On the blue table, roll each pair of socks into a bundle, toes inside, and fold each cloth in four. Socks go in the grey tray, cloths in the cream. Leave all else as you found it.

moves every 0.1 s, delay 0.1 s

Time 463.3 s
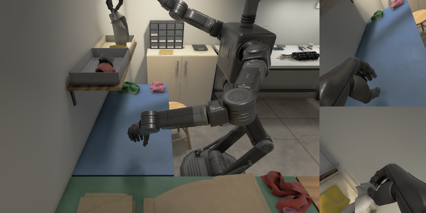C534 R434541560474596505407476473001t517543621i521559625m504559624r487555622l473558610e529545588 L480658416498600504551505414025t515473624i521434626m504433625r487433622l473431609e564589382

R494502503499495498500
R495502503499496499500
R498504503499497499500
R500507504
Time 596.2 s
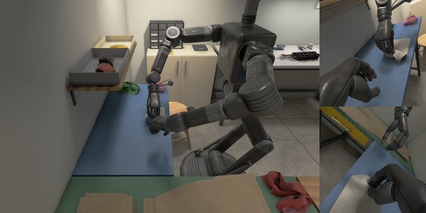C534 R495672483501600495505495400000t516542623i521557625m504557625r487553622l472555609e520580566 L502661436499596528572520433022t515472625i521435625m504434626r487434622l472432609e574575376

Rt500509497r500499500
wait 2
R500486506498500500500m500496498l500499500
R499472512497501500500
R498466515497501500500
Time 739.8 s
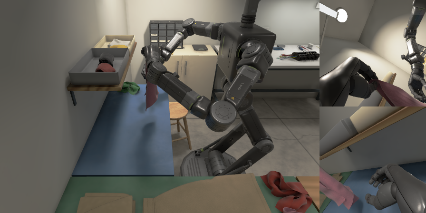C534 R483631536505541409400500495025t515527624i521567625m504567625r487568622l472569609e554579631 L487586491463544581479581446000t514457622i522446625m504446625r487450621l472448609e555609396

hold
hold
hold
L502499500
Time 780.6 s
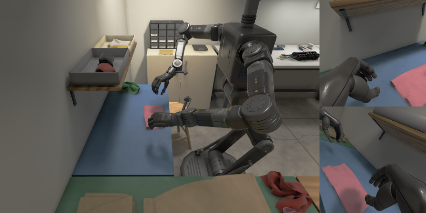C534 R498658528473589463430456444030t515525624i521569625m504569625r488570621l472572609e546584624 L494659450474582552595532497023t515472624i521435625m504434625r487434621l472432609e579591376

R490493494504488500500 L482493481510506494500
R489492494504487501500t501498500i500501500m500501500r500501500l500502500 L482492481510506494500
R490494494504487501500i500501500 L482493482510506494500e494513505
R491494495503488500500 L483493483509505494500
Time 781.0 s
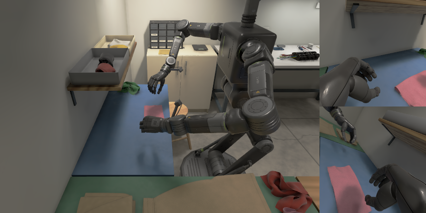C534 R493655525480591464443459429031t515524624i521570625m504570625r488571621l472573609e542579621 L486655442486574566597525493023t515472624i521435625m504434625r487434621l472432609e580594377

R494495497502493500500 L490495490506503497500
L497496497
L501499501500500500500
hold
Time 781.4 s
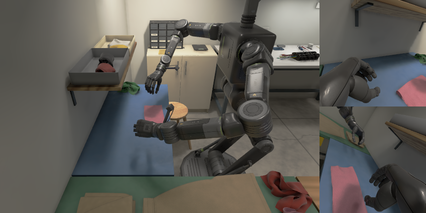C534 R490654524484592465451462422033t515522624i521571625m504571625r488571622l472574609e540578619 L482654437493568573597520491023t515472624i521435625m504434625r487434621l472432609e577598379

hold
hold
hold
hold
hold
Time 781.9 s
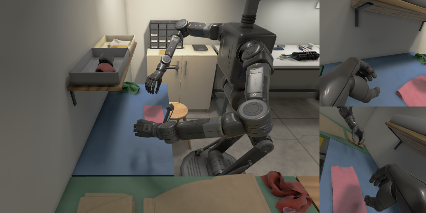C534 R491654524484592465451461422033t515522624i521571625m504571625r488571622l472574609e541579619 L482654437493568573598520491023t515472624i521435625m504434625r487434621l472432609e577597379

L502498502
hold
L501499501
hold
R500501497501497500500m500501500
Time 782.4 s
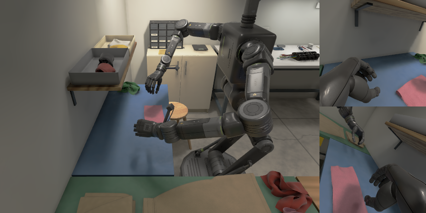C534 R491654524484592465451461422033t515522624i521571625m504571625r488571622l472574609e541579619 L482654437493568573598520491023t515472624i521435625m504434625r487434621l472432609e577597378

R500506491504492500500
R500510486506488499500t500499500i500501500r500501500
R499511485507487499500 L501499500
R500512484507487499500i500501500l500501500
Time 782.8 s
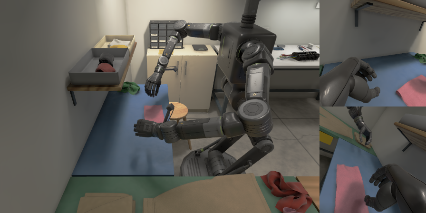C534 R491657520488594468459466415034t515522624i521571625m504572625r488571622l472574609e537579615 L482654437493568573598520491023t515472624i521435625m504434625r487434621l472432609e577597379

R500511485506487500500r500501500
R500511485506487500500t500499500i500501500m500501500
R500511486507488499500
R501511485507488499500m500501500r500501500l500501500
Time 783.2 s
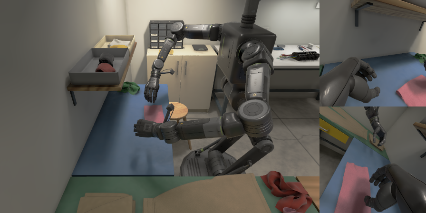C534 R490663513495597477479476405036t515521624i521572625m504572626r488573622l472575609e531581605 L482654437493568573598520491023t515472624i521435625m504434625r487434621l472432609e577597378

R500511485507487499500
R501514485507487500500
R501517487507489500500
R502520488508490500500
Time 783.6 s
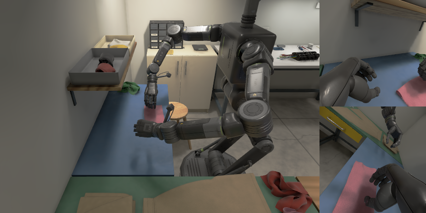C534 R490669506500599487497487401037t515521624i521573625m504573626r488574622l472575609e525582593 L482654437493568573598520491023t515472624i521435625m504434625r487434621l472432609e577597378

R502522489508490500500
R502521491506492501500
R501519496503496501500
R501515501
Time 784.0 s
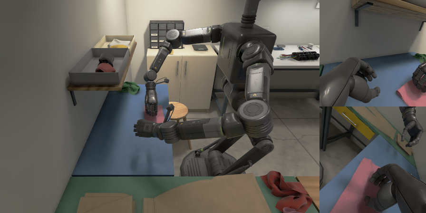C534 R491679502501600497510497401037t515521624i521573625m504573626r488574622l472575609e522587580 L482654437493568573598520491023t515472624i521435625m504434625r487434621l472432609e577597378

R501509502
R501504501
R501503500
R501503501
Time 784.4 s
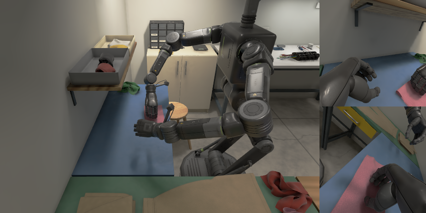C534 R491683502500600498510498401037t515521624i521573625m504573626r488574622l472575609e523591578 L482653437493568573598520491023t515472624i521435625m504434625r487434621l472432609e577597378

hold
Rt500502500i500499500m500499500r500496500l501496500
R501503503t500507499i500496499m500498499r500493500l501494500
R501503504t500512498i500493499m500496499
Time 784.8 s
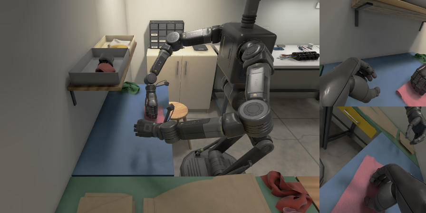C534 R491683502500600498510498401037t516521624i521572625m504572625r488572622l472574609e523591578 L482654437493568573598520491023t515472624i521435625m504434625r487434621l472432609e577597379

R501503504t500514498i500493499m500496499l500497500
R501502503t501511498i500494499m500496499r500498500l500498500
R501502504t501508498i500495499m500496499r500497500l500497500
R501501505t500506499i500495499m500496500r500497500l500496500
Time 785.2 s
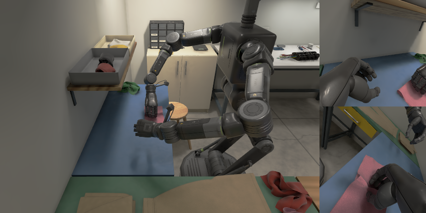C534 R491683503500600498510498401018t516534622i521565624m504568624r488566622l473569610e523591579 L482654437493568573598520491023t515472624i521435625m504434625r487434621l472432609e577597379

R501501505r500497500l500496500
R501501504t500503500i500497500m500498500r500497500
R501501504t500503500i500497500m500497500r500497500l500497500
R501501504i499496500r500497500l500497500
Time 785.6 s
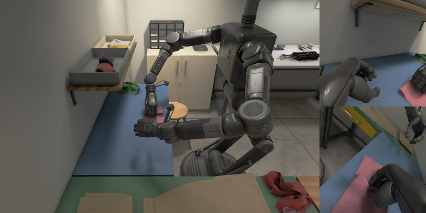C534 R490683504500600497510497401009t516538621i521562624m504564624r488562622l473565610e523591580 L482654437493568573598520491023t515472624i521435625m504434625r487434621l472432609e577597378

R501501504t500503499m500497500r500497500l500497500
R501501504t500503499i500496499m500497500l500497500
R501501505t500503499i500496499r500498500
R501501505r500498500
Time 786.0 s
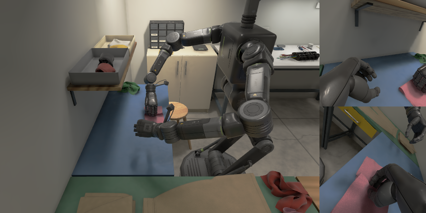C534 R490683505500600497510497401004t516541621i521559624m504561624r488559622l473561610e523591580 L482654437493568573598520491023t515472624i521435625m504434625r487434621l472432609e577597378

R501501505t500503500i500497500m500498500l500499500
Rl500499500
R501501504t500503499i500496499m500498500r500498500l500498500
R501501504t500504499m500497500r500498500l500498500
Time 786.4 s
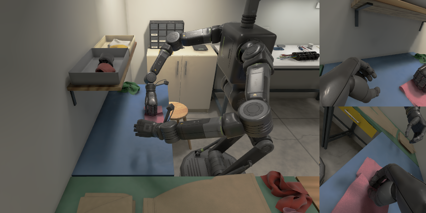C534 R490683506500600497510497401002t516541621i521558624m504560624r488558622l472559610e523591581 L482654437493568573598520491023t515472624i521435625m504434625r487434621l472432609e577597378

R501501504i500495499r500498500l500498500
hold
Rt500505498m500497499r500498500l500499500
R501498502l500499500
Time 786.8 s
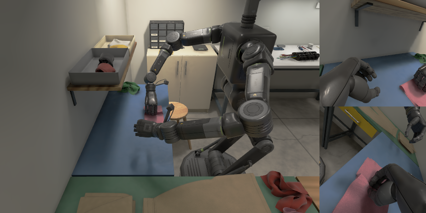C534 R490683507500600497510497401001t516541622i521557624m504558624r488556622l472557610e523591582 L482654437493568573598520491023t515472624i521435625m504434625r487434621l472432609e577597378

R501492501t500506498i500495498l500499500
R501486500499500500500
R501483499
R501484499i499495499m500498500l500499500
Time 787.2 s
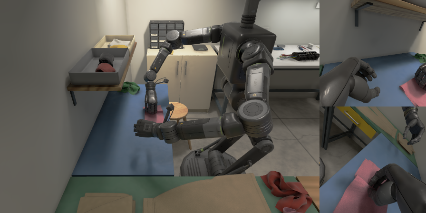C534 R490679507500600497510497401000t516542621i521556624m504557624r488554622l472556610e523589583 L482654437493568573598520491023t515472624i521435625m504434625r487434621l472432609e577597378

R501484499
R501487500r500499500
R500493501499500500500t501507498i500495498m500498499l500499500
Rr500498500
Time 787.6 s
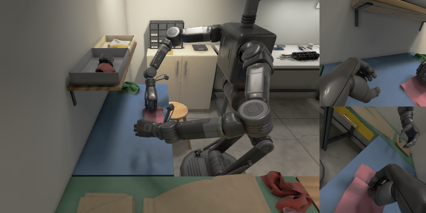C534 R490674506500600497510497401000t516542622i521556625m504556624r488554622l472555610e523584584 L482654437493568573598520491023t515472624i521435625m504434625r487434621l472432609e577597378

Ri500494498
Rl500499500
hold
Rm501498500
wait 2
Rm500498499
R501498501t500508497
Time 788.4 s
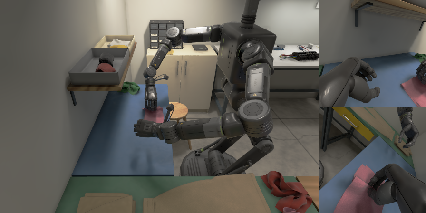C534 R490674506500600496510496401000t516542622i521556625m505555625r488552622l472554610e523584584 L482654437493568573598520491023t515472624i521435625m504434625r487434621l472432609e577597378

R501489501499501500500
R501478501497502500500
R501472501496503500500
R501472501496503499500
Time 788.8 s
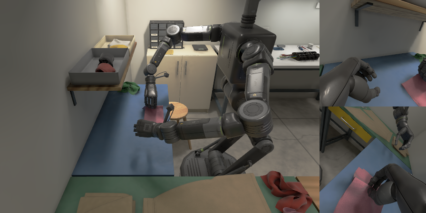C534 R490668506500600493508493401000t516542622i521556625m504555624r488552622l472554610e523582586 L482654437493568573598520491023t515472624i521435625m504434625r487434621l472432609e577597378

R500472500497503499500
R500473501496503500500
R500475503494506501500
R500478505492511501500
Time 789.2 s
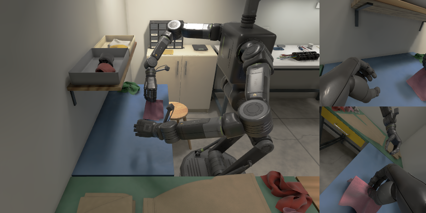C534 R490657506500599487503487401000t516542622i521556625m504555624r488552622l472554610e524575591 L482654437493568573598520491023t515472624i521435625m504434625r487434621l472432609e577597378

R501480506492513501500
R501481506492513501500
R500481505491513501500
R500482505491513502500
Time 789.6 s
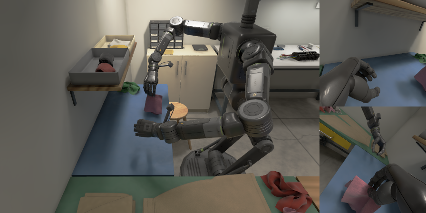C534 R490649507496597477487477404000t516542622i521556625m504555624r488552622l472554610e528571600 L482654437493568573598520491023t515472624i521435625m504434625r487434621l472432609e577597378

R500481505491513502500
R501481506492513501500
R500482506495513501500
R501484506498514500500
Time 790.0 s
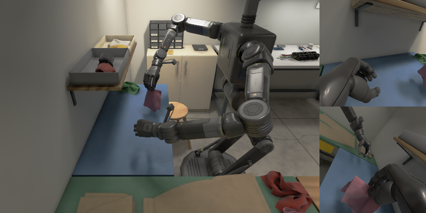C534 R489640509487593466467464413000t516542622i521556625m504555624r488552622l472554610e532568607 L482654437493568573598520491023t515472624i521435625m504434625r487434621l472432609e577597378

R500484506500514500500
R500484507500514500500e502460486
R500484507500515500500e503462485
R500484507500515500500
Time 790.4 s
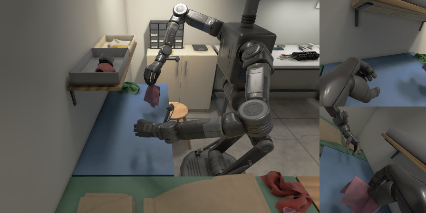C534 R488633511480593468449463422000t516542622i521556625m504555624r488552622l472554610e533553604 L482654437493568573598520491023t515472624i521435625m504434625r487434621l472432609e577597378

R500484508500515500500
R500484508500514500500e505479490
R500485507501514500500e505483493
R500485507501514500500e505484493
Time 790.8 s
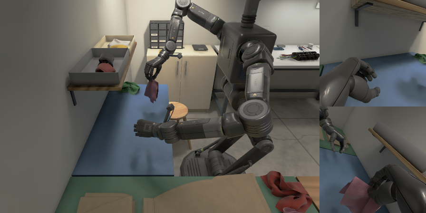C534 R488627515474593474433463436000t516542622i521556625m504555624r488552622l472554610e535541599 L482654437493568573598520491023t515472624i521435625m504434625r487434621l472432609e577597379

R500485508501514499500e506483493
R499485509501514497500e507482492
R499485509502514495500e507483492
R498485509502513495500e508483492
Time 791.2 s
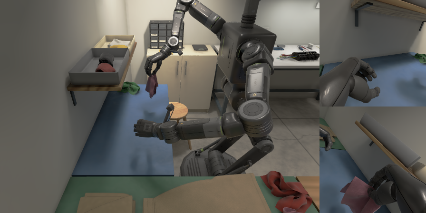C534 R487621518472594481420466451000t516542622i521556625m504555624r488552622l472554610e538534597 L482654437493568573598520491023t515472624i521435625m504434625r487434621l472432609e577597379

R498485509502513496500e508483492
R498485509502514496500e507485492
R498485510502514495500e507487494
R498485510502514495500e507488495
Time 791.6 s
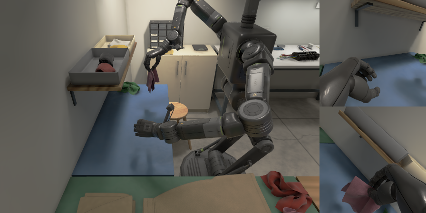C534 R486616521475596488410472465000t516542622i521556625m504555624r488552622l472554610e541527594 L482654437493568573598520491023t515472624i521435625m504434625r487434621l472432609e577597379

R498485509501513495500e505492496
R498485509501513495500e504494498
R498486510502514496500e502496499
R498486510502513496500e501499499
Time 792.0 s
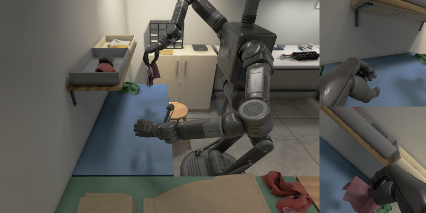C534 R485609526481598496403481486000t516542622i521556625m504555624r488552622l472554610e544523593 L482654437493568573598520491023t515472624i521435625m504434625r487434621l472432609e577597379

R499491507501508497500
R500496503
hold
hold
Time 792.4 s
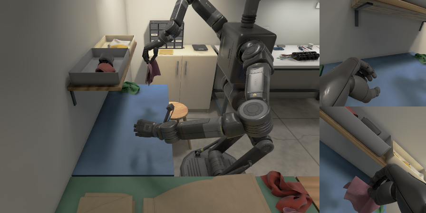C534 R484606528484599499401484496000t516542622i521556625m504555624r488552622l472554610e544523593 L482654437493568573598520491023t515472624i521435625m504434625r487434621l472432609e577597379

hold
hold
R502499502500501500500
hold
R502499502500500500500
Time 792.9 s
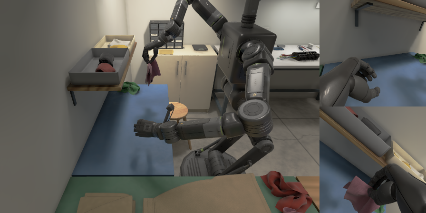C534 R484606528484599499401484496000t516542622i521556625m504555624r488552622l472554610e544523593 L482654437493568573598520491023t515472624i521435625m504434625r487434621l472432609e577597379

hold
hold
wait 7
R499483510500497500500e506508523
R497467520500494500500e513515543
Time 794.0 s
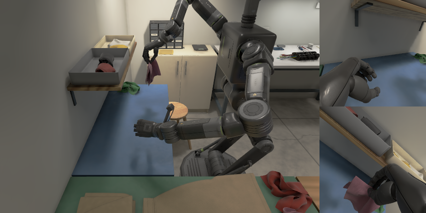C534 R484606529484599499401484495000t516542622i521556625m504555624r488552622l472554610e544523593 L482654437493568573598520491023t515472624i521435625m504434625r487434621l472432609e577597379

R496460526500492500500e517516545
R496460526500492500500e518513537
R496461524500492500500e519507528
R495461522500493500500e519502521
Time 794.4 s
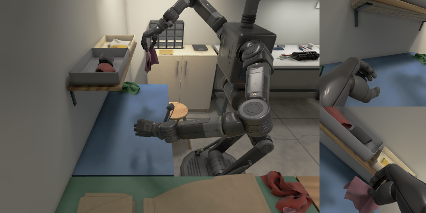C534 R482589539485599497402484485000t516542622i521556625m504555624r488552622l472554610e551529610 L482653438493568573598520491023t515472624i521435625m504434625r487434621l472432609e577597378

R493464519500493500500e515501515
R490468517500493500500e510502510
R488471517500493500500e506502507
R488471516500493501500
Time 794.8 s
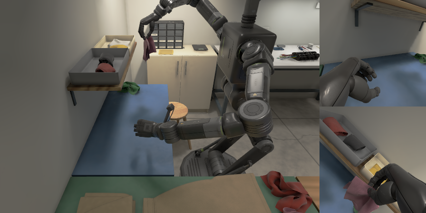C534 R478575546485599496405485475000t516542622i521556625m504555624r488552622l472554610e557530617 L482654437493568573598520491023t515472624i521435625m504434625r487434621l472432609e577597379

R488470516500493501500
R488472515500494500500
R486481510500496499500
R483490505501498499500
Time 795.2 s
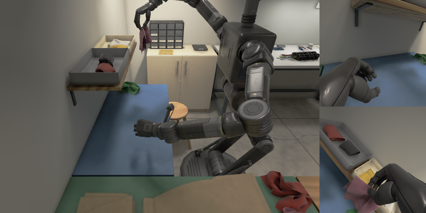C534 R472563553485599494407484466000t516542622i521556625m504555624r488552622l472554610e558531619 L482654437493568573598520491023t515472624i521435625m504434625r487434621l472432609e577597379

R480493502501499499500
R480495502
R481498501e489499488
R482502500500502500500e489498487
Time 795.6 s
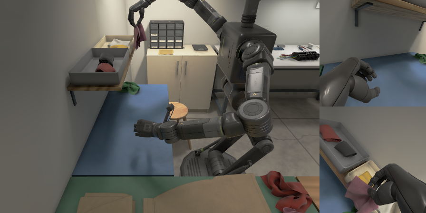C534 R464560553487599495408486464000t516542622i521556625m504555624r488552622l472554610e553531615 L482654437493568573598520491023t515472624i521435625m504434625r487434621l472432609e577597379

R483504500500503499500e488500487
R482505500501503499500e488502487
R482506500501503500500e488502487
R483505500500504500500e489502487
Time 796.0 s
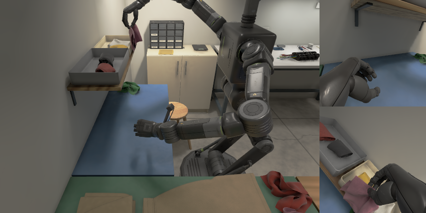C534 R455563553489599496406488467000t516542622i521556625m504555624r488552622l472554610e547531609 L482654437493568573598520491023t515472624i521435625m504434625r487434621l472432609e577597379

R485507500500505500500e490502488
R486508500500506500500e491502489
R487509500500506501500e492501490
R487510500500507501500
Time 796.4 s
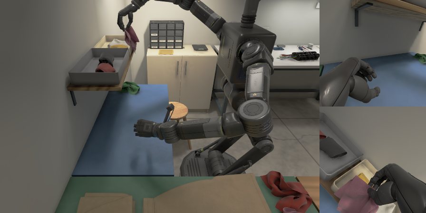C534 R448566552489599497404488475000t516542622i521556625m504555624r488552622l472554610e543532604 L482653437493568573598520491023t515472624i521435625m504434625r487434621l472432609e577597378

R488510501500507500500
R488509501500507500500
R488511501500506501500
R488511500500506501500
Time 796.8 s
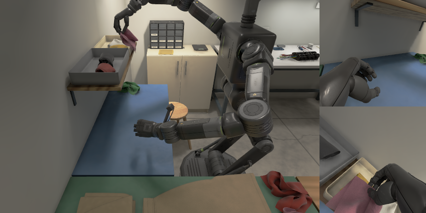C534 R442571552488599498402488485000t516542622i521556625m504555624r488552622l472554610e539533599 L482654437493568573598520491023t515472624i521435625m504434625r487434621l472432609e577597379

R489512500500506501500
R489512500500506501500
R489512501500505502500
R489512501500505502500
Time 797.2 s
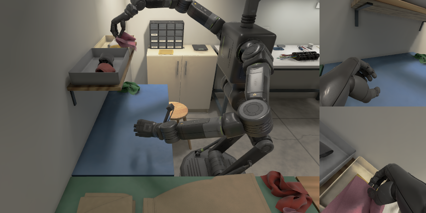C534 R437576552487599499401487493000t516542622i521556625m504555624r488552622l472554610e536535595 L482654437493568573598520491023t515472624i521435625m504434625r487434621l472432609e577597378

R489510500499504501500
R490508500500502502500
R491508500500501502500e495503491
R490507501500501502500e495505491
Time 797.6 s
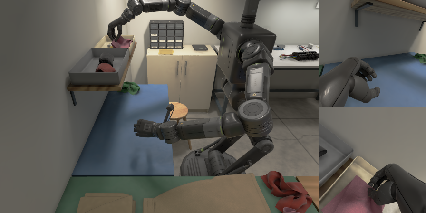C534 R431581551485599500401485498000t516542622i521556625m504555624r488552622l472554610e533538591 L482654437493568573598520491023t515472624i521435625m504434625r487434621l472432609e577597378

R490506501500501502500e494508492
R491507501500501502500e493508493
R491505501500500502500
R492505501500500502500
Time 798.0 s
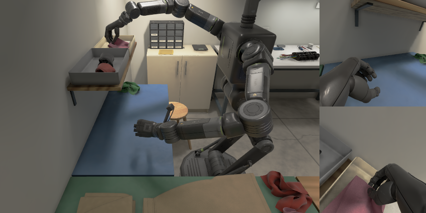C534 R427585551482598500402482499000t516542622i521556625m504555624r488552622l472554610e531541588 L482653437493568573598520491023t515472624i521435625m504434625r487434621l472432609e577597378

R493504500499500502500
R493503500499500502500
R493504501500500502500
R493503501500500502500
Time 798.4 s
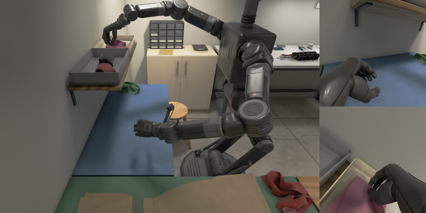C534 R423587551480598499402480499000t516542622i521556625m504555624r488552622l472554610e529543586 L482654437493568573598520491023t515472624i521435625m504434625r487434621l472432609e577597378

R496501501500500502500
hold
hold
hold
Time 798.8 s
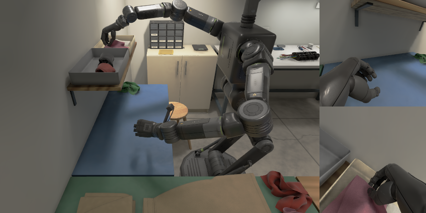C534 R421588551478598500402478499000t516542622i521556625m504555624r488552622l472554610e528545584 L482654437493568573598520491023t515472624i521435625m504434625r487434621l472432609e577597378

hold
R499501501500501498500
R498503501500502496500
R497504500500502496500
R497503501500502497500t500506498
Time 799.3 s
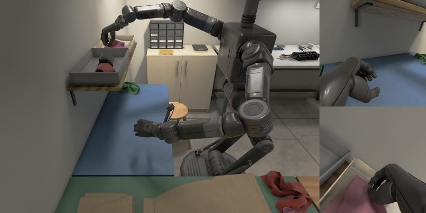C534 R420589551481598500402481500000t516542622i521556625m504555624r488552622l472554610e526547582 L482654437493568573598520491023t515472624i521435625m504434625r487434621l472432609e577597378

R499502501500501498500t500505499i500495499
R500499501t500504499m500499500
R500498502t500502500i500497499m499500500r500502500l500501500
R500499501t500496501i500501500m500503501r500506500l500505500
